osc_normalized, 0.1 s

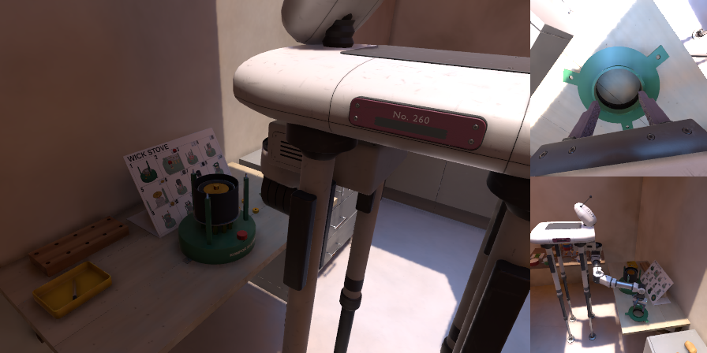R 564 -524 95, 1 -1 -100, -84 54 -1, 68. Base. Camera -98 585 725, 52 -74 -44, -81 -59 3

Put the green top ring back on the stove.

[-0.001, 0.000, -0.025, 0.000, 0.000, 0.000, -0.23, 0.000, 0.000, 0.000]
